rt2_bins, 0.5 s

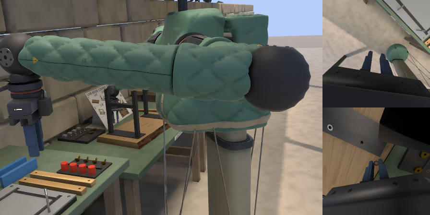R 265 -869 819, 1 11 -99, 99 -12 0, 14. L 598 532 1223, 0 0 -100, -24 -97 0, 22. Base. Camera 497 1268 1491, -24 -93 -27, -96 27 -6

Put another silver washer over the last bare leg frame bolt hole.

0 108 157 121 136 127 54 226 128 128 128 128 128 128 203 128 128 128
